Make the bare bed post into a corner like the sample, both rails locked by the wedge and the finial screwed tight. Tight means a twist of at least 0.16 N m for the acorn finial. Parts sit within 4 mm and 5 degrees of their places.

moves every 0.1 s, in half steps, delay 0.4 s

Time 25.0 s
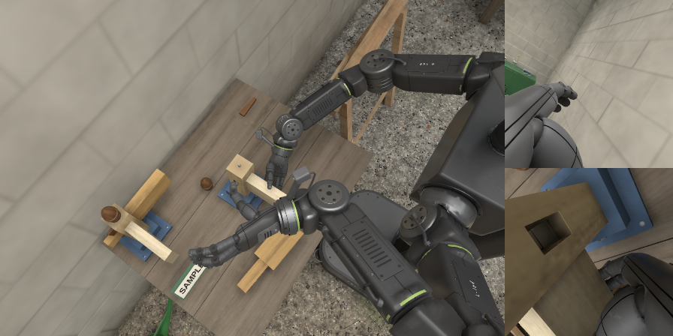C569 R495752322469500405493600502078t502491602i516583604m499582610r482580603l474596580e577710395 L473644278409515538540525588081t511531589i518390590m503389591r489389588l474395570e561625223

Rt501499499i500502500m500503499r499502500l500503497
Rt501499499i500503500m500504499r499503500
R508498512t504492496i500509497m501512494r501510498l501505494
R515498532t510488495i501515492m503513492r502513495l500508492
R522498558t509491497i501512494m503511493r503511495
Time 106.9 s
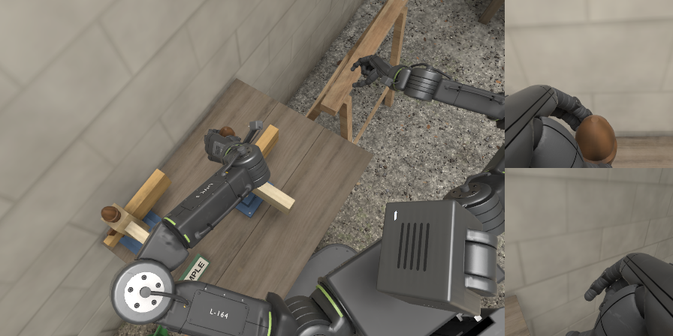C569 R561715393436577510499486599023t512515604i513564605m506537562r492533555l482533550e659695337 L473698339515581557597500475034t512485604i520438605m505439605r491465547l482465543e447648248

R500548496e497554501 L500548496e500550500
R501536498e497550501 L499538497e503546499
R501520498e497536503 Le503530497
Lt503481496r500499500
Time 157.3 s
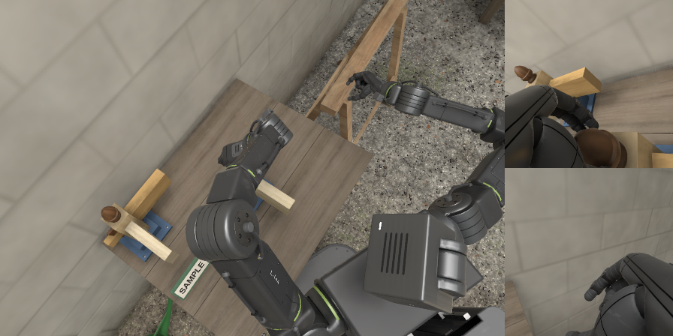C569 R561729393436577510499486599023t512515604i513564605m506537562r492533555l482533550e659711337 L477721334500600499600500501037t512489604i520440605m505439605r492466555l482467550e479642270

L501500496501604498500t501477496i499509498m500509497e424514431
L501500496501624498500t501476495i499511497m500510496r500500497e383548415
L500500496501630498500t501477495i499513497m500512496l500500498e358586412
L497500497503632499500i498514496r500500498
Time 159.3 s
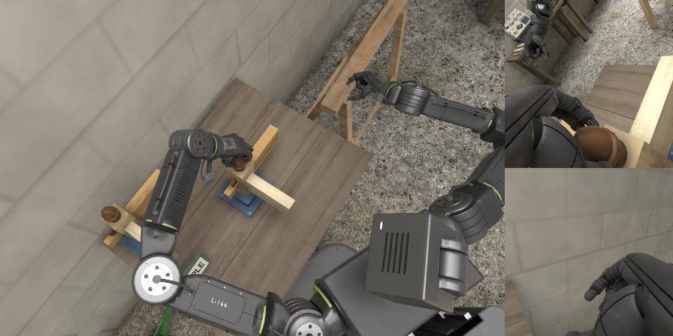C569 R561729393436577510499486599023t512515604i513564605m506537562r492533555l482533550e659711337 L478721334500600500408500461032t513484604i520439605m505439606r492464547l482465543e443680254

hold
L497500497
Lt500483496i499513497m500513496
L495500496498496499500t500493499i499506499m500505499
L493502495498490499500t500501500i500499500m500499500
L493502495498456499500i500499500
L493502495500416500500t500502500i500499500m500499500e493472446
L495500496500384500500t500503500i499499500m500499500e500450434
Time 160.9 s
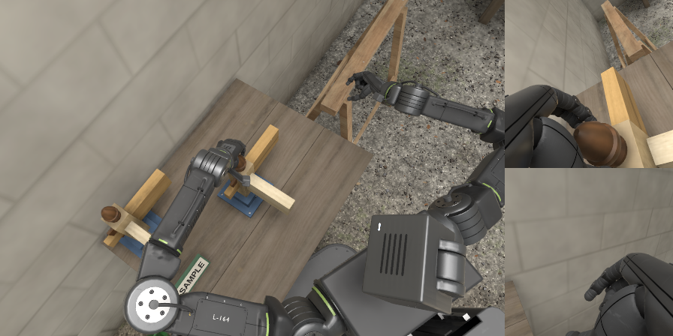C569 R561729393436577510499486599023t512515604i513564605m506537562r492533555l482533550e659711337 L477721333500600498489498401042t512488604i520433606m505434605r492464547l482465543e446664243

L501498498500362504500t500499500r500502503l500500502e629410598
L501496498500362504500r500501505l500502504e647416597
L499496497500364504500l500501503e646438592
L501494498501398503500r500500502l500500502
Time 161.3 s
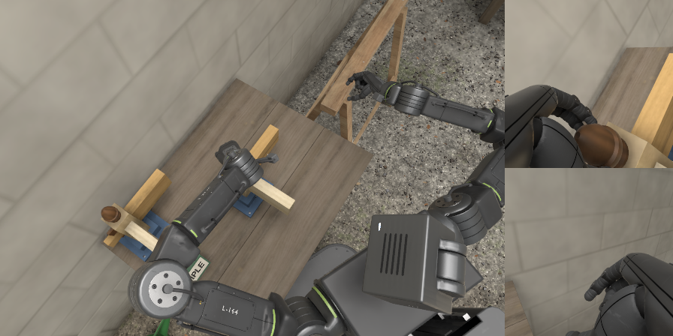C569 R561729393437577510499486599023t512515604i513564605m506537562r492533555l482533550e659711337 L477721333501600499570498429041t512488604i520434605m505434605r492464547l482465543e456654254

L501496498501440503500r500500502l500500501
Ll500500501
Lr500500502l500500501
Ll501501502
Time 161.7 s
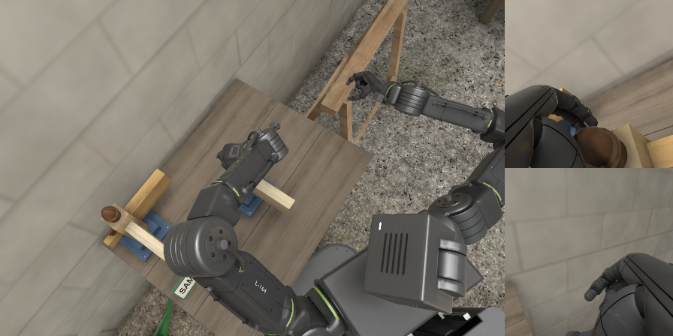C569 R561729393436577510499486599023t512515604i513564605m506537562r492533555l482533550e659711337 L478721334501600500600499496041t512488604i520434605m506434605r492466552l482466547e478643268

hold
L499498497i500505500m500504500r500500502
L499498497500504500500t501500500m500505500l500500501
L497498497500508500500t501500500i500506500m500505500
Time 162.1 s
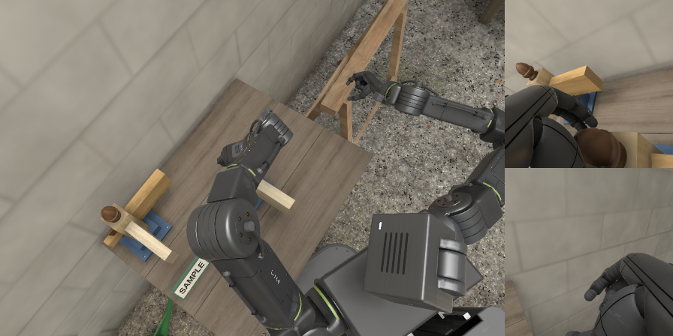C569 R561729393437577510499486599023t512515604i513564605m506537562r492533555l482533550e659711337 L477721334500600500600500506042t512488604i520434605m506434605r492466554l482466548e480642270

L499500497500512500500t500500501i500506500m500505500
L499500497500512500500i500503500m500505500
L501500496500512500500t500497500m500501500
L501500496500524500500t500488498i499506498m500504498r500500498l500500499e493494486
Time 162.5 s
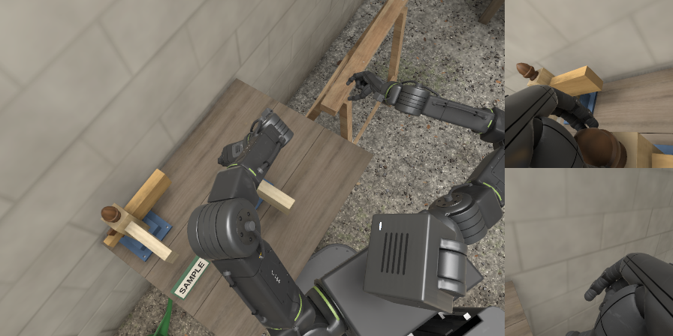C569 R561729393436577510499487599023t512515604i513564605m506537562r492533555l482533550e659711337 L477721334500600500600500505038t513488604i520438606m506437605r492466556l482467550e480642270

L501500498500556500500t501479496i498510497m499508497l500500498
L499500497501586498500t501477494i498513496m499511496r500500497l501500498
L500500496501606498500l501500498e406528428
L500500496501600498500t502477495i499514497m500511497r500500498l501500498e394550430
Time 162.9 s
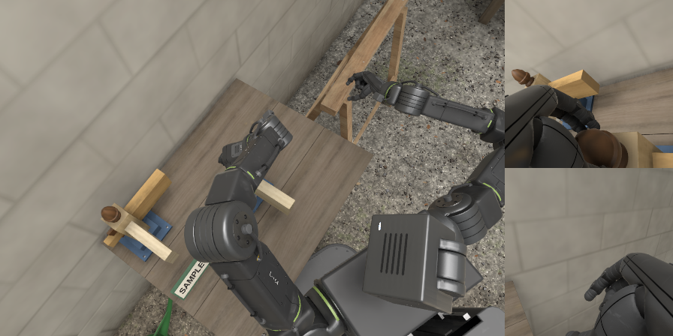C569 R561729393436577510499486599023t512515604i513564605m506537562r492533555l482533550e659711337 L477721334500600500600500496035t513488605i520440606m506440605r492466555l482467550e479642269

L498500495502566501500t501477495r500500498l500500498
L500500496502532501500r500500498l500500498
hold
L500500496t498477494i498514496r500500498l500500498
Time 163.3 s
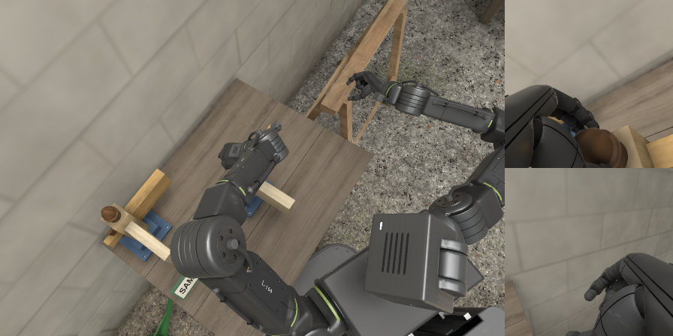C569 R561729393436577510499487599023t512515604i513564605m506537562r492533555l482533550e659711337 L477721334500600499588500452033t514486604i520440605m504441605r492466553l483467548e467645258

hold
L500500496498502499500r499500498l500499498
L500500496498516499500e473524492
L500500496498536499500e453540477
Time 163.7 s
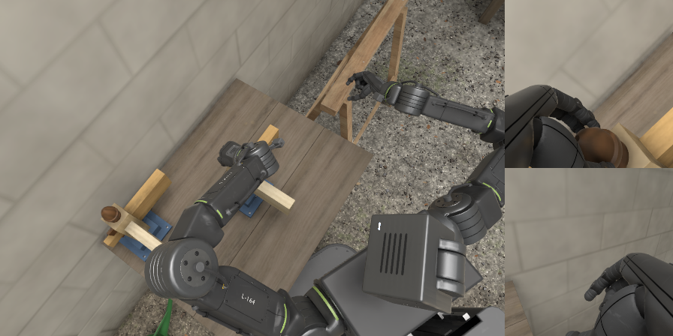C569 R561729393436577510499486599023t512515604i513564605m506537562r492533555l482533550e659711337 L477721334499600500575501434032t515486605i521441606m504441605r492466551l482467545e462648255

L498500495501552498500r500499499l500499499e436558466
L498500495501560498500e438560461
L498500495501562498500
L498500495500562500500
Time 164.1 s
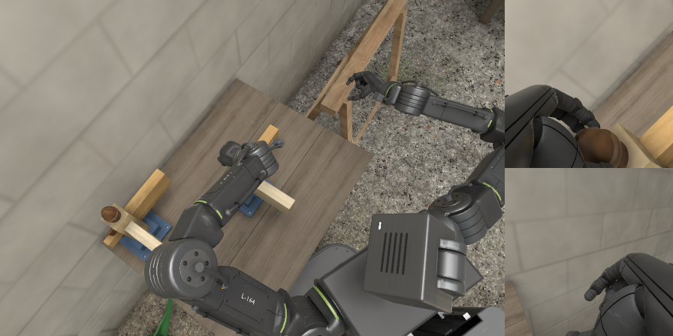C569 R561730393436577510499487599023t512515604i513564605m506537562r492533555l482533550e659711337 L478721334499600500572500431032t513486605i521441606m505441605r491466549l482466543e459650254

L498500495500562500500t499478494r500499499
L496500494500562500500
L496500494499562497500
L496500494499562497500
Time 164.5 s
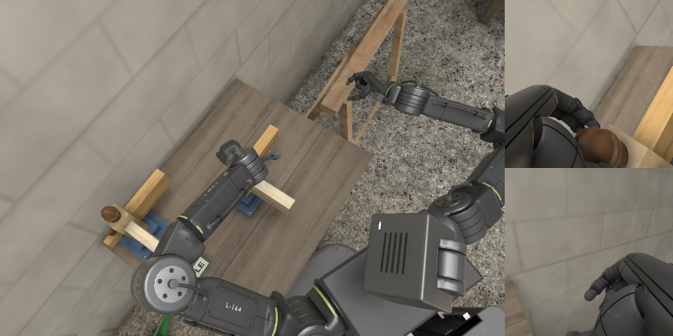C569 R561729393436577510499487599023t512515604i513564605m506537562r492533555l482533550e659711337 L478721334500600500545500411032t514486604i521441606m505441605r492465548l482465543e450659248

L496500494499564497500e480534486
L496500494500564500500
L496500494500564500500
L496500494500562500500
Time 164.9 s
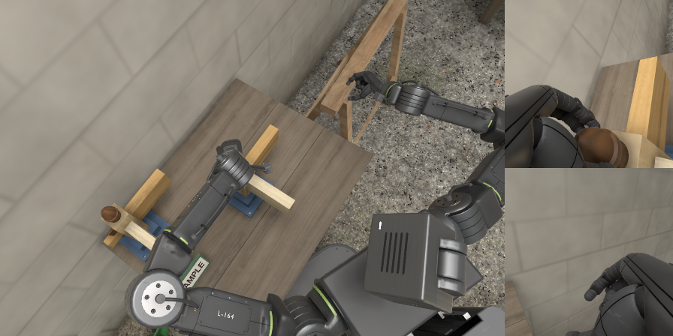C569 R561729393436577510499487599023t512515604i513564605m506537562r492533555l482533550e659711337 L478721334499600500510500400032t514485604i521440606m505440605r492464547l482465543e446665243

L494500493498562499500t498479495i497516496m501512496r500499500
L494500493498562499500
L494502493499564497500
L494502493501564498500e495530528
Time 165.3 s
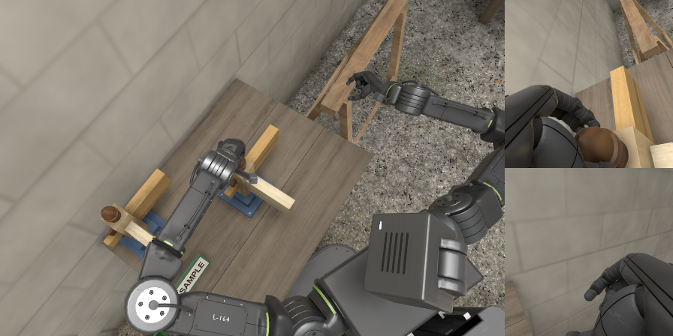C569 R561729393436577510499487599023t512515604i513564605m506537562r492533555l482533550e659711337 L478721334499600500473500404032t514485604i521440606m505440606r492464547l482465543e443671242

L494502493500564500500
L494502493500562500500
L497500497500494500500
Lt500481495m499514495
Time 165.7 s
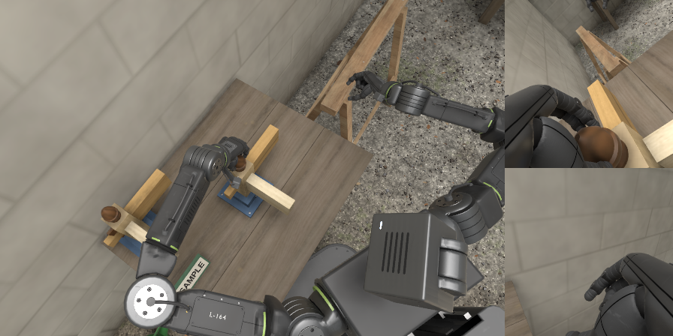C569 R561730393436577510499487599023t512515604i513564605m506537562r492533555l482533550e659711337 L478721334500600500441500419032t513484604i521439606m506439606r492464547l482465543e441677245

hold
hold
hold
L495500496500508500500
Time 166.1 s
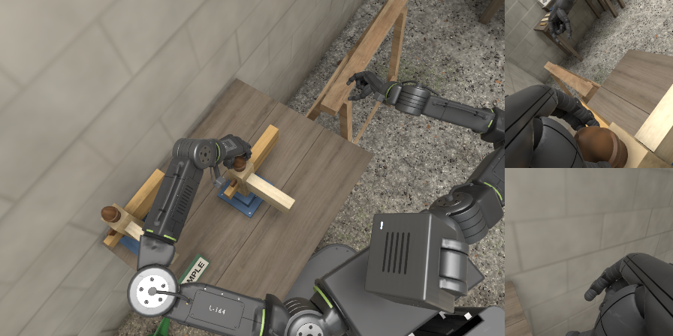C569 R561730393436577510499487599023t512515604i513564605m506537562r492533555l482533550e659711337 L478721334500600501426500432032t512484604i521439606m506439606r492464547l482465543e441679247

L495500496500518500500
L495500496500526500500
L495500496498528499500t502480495
L497500497498520499500
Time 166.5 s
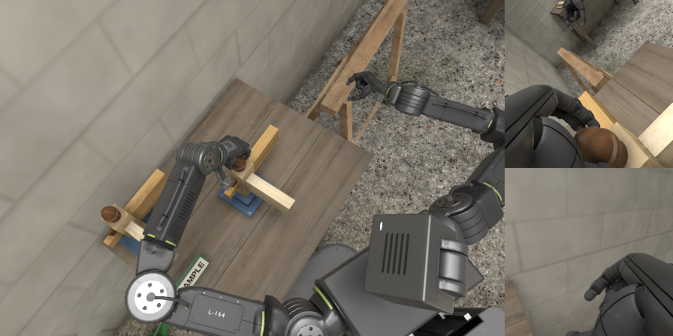C569 R561729393436577510499486599023t512515604i513564605m506537562r492533555l482533550e659711337 L478721334500600501432501427032t511484604i521440606m506439606r492464547l482465543e441679246

hold
L495500496500504500500
hold
hold
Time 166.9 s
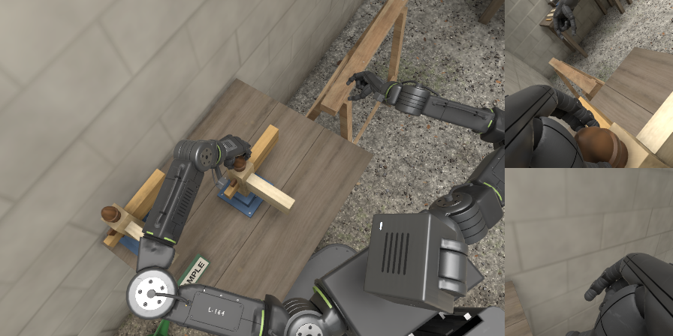C569 R561729393436577510499487599023t512515604i513564605m506537562r492533555l482533550e659711337 L478721334500600501422501437032t513484604i520439606m505439606r492464547l482465543e441681249

hold
L499500497
hold
hold
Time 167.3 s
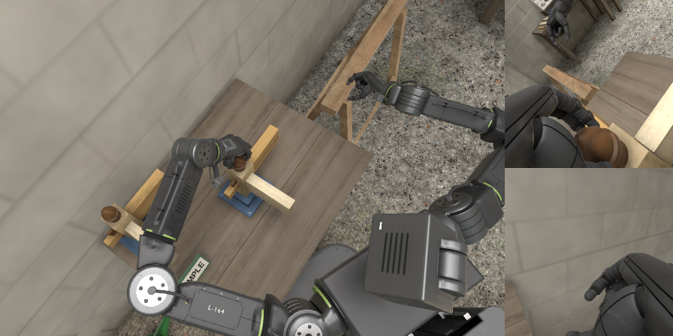C569 R561729393436577510499486599023t512515604i513564605m506537562r492533555l482533550e659711337 L478721334501600501420501440032t513485604i520440606m505440605r492464547l482465543e441681249

hold
L499500497500500500500
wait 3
Lt500485497i498511497m500509497
Lt500496499i500503499m500503499
Lt500501500i500499500m500499500
Lt500501500i500499500m500499500
Lt500502500i500498500m500498500
Lt500502500i500498500m500498500
Lt500504500i499496500m500496500
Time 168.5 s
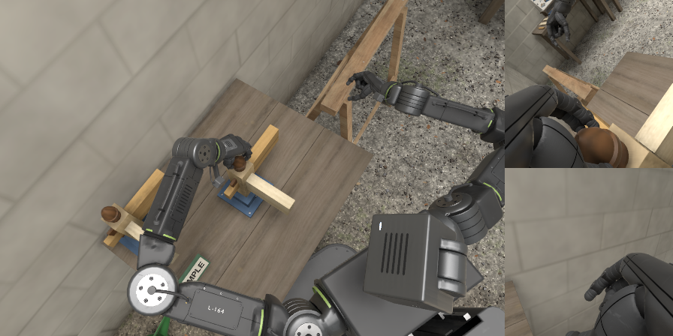C569 R561729393436577510499486599023t512515604i513564605m506537562r492533555l482533550e659711337 L478721334501600501420501440035t513487604i521438606m505439606r492464547l482465543e441681249

Lt500502500
Lt499500500i500497500r500501501l500500501
Lt500498500r500500503l501502502
Li500500499r500501504l500501504
Lt500498500r500503504l500501503
Lr500502503
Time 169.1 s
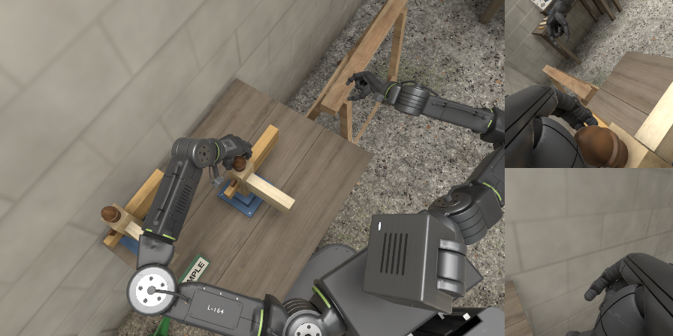C569 R561729393436577510499486599023t512515604i513564605m506537562r492533555l482533550e659711337 L478721334501600501420501440043t513490604i520434606m505434606r492464547l482465543e441681249

Lr500501504l500500503
hold
hold
L500498496500496500500r500500501l500500501
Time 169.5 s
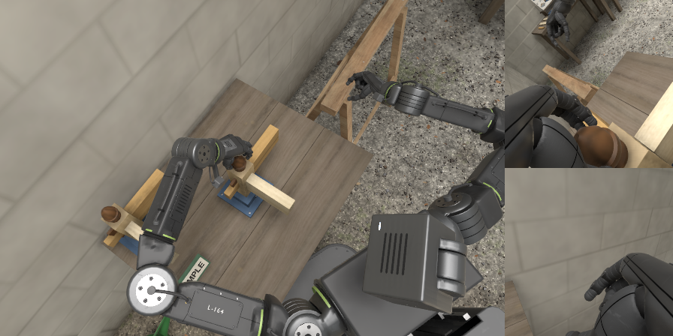C569 R561729393436577510499486599023t512515604i513564605m506537562r492533555l482533550e659711337 L478721334501600501420501440041t513488604i520434605m505434606r492466552l482467546e441681249

L498498495500486500500l501501501
L497498497499452502500
L497498497499418502500
L501498498500390500500e511442461
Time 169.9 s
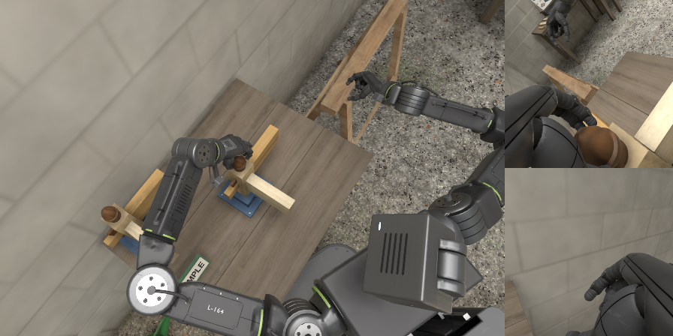C569 R561729393436577510499486599023t512515604i513564605m506537562r492533555l482533550e659711337 L478721334501600501420501439041t513487604i520434605m505434606r492466555l482467549e441681249

L501498496502380501500
L503496497503378499500
L503496499502378501500
L503498499502378501500e545428539
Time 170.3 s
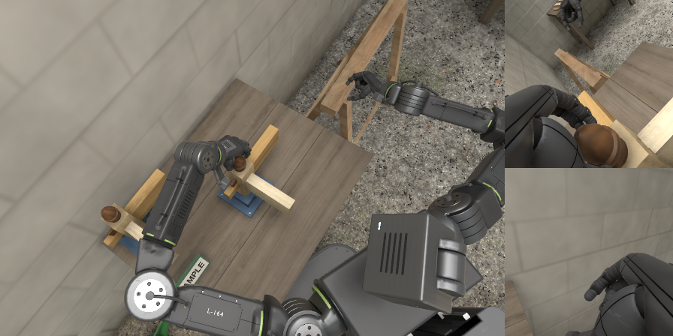C569 R561729393436577510499486599023t512515604i513564605m506537562r492533555l482533550e659711337 L477721334499600500442500418041t513487604i520434605m505434606r492466555l482468550e441676244

L500498500502376501500
L500498500501376503500
L500496500501376503500e580430585
L501498498499376504500e615410590
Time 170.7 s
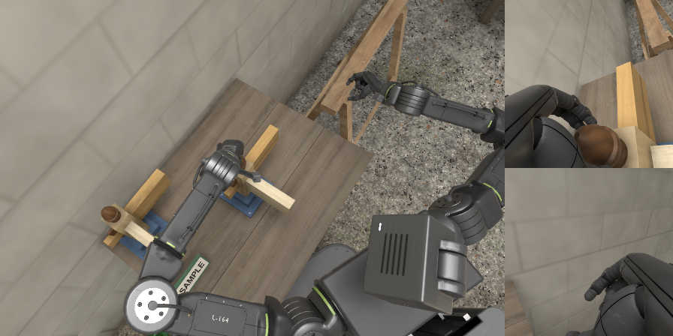C569 R561729392437577510499486599023t512515604i513564605m506537562r492533555l482533550e659711337 L478721334500600500509500400041t513487604i520434605m505434606r492466555l482468550e446664245

L501498498499376504500e642404588
L501496498499374504500e646422588
L501494498500382504500
L499496497499414502500
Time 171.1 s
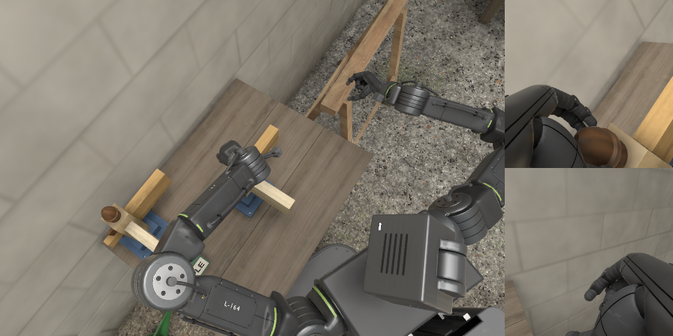C569 R561729393437577510499486599023t512515604i513564605m506537562r492533555l482533550e659711337 L478721334501600500572500431041t513488604i520434605m505434606r492466555l482468550e458652257

L500498496e534500533
hold
hold
hold
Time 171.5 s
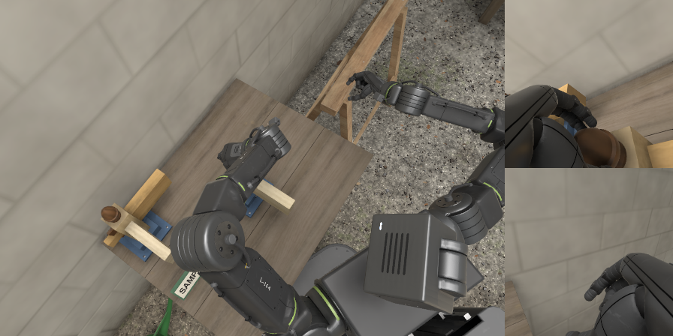C569 R561729393436577510499486599023t512515604i513564605m506537562r492533555l482533550e659711337 L478721334499600500600501493041t513487604i520434605m505434606r492466555l482468550e478643269

hold
Lt500495500i500505500m500506499
hold
Li500505500m500505500
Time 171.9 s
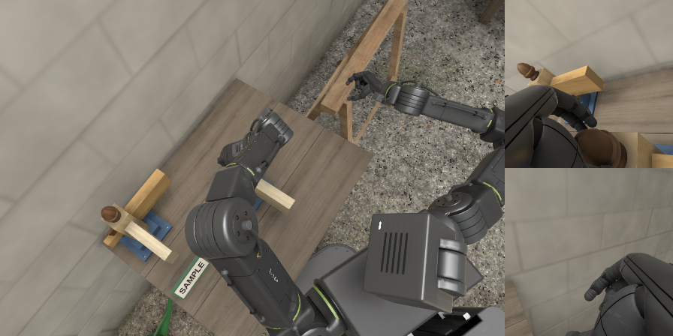C569 R561729393436577510499486599023t512515604i513564605m506537562r492533555l482533550e659711337 L478721334500600499600500506041t513487604i520434605m505434606r492466555l482468550e480643271

Lt500501500i500504500m500499500
Li500504500
Lt500494499i500501500m500503499
Lt501485497i499504499m500507498r500500498l500499499
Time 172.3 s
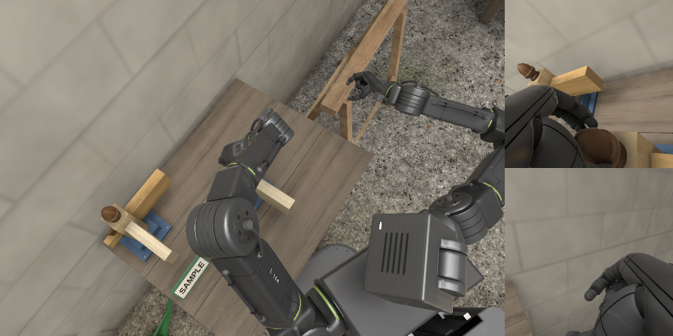C569 R561729393436577510499487599023t512515604i513564605m506537562r492533555l482533550e659711337 L478721334500600499600500506035t513485604i520438605m505438605r492466555l482468550e480643271

Lt501486498i499505499l500500498
Lt501486497i499507498m500507498r500500497
Lt501485497m500508498l501500498
Lt501484497i499508498m500509498r500500498l501500498
Lt501483497r500500498
Lr500500498l500500498
Lt501482496r500500498
L499500497500502500500i499509498m499509497r500500498l500500498
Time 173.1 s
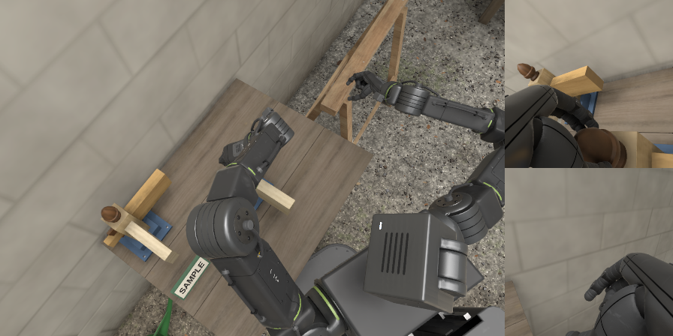C569 R561729393436577510499486599023t512515604i513564605m506537562r492533555l482533550e659711337 L478721334500600499600500506032t513484604i520440605m506439605r492467551l483467546e480643271

L499500497502520501500t501481496m499510497r500499498l500499498
L499500497502540501500
L499500497502556501500t501480495
L499500497500562500500r499499499l500499499
L499500497500564500500t501477494i499510498m500511497
L499500497500564500500
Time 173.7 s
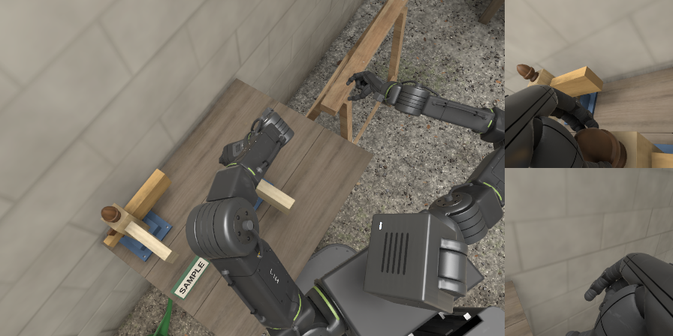C569 R561729393436577510499487599023t512515604i513564605m506537562r492533555l482533550e659711337 L478721334499600499600501500031t513484604i520440605m505439605r492466549l482467544e478642269

L499500497500564500500r500499499l500499500e446518457
L497500497500564500500e438530456
L497500497500564500500e427546456
L498500495500564500500e421560456
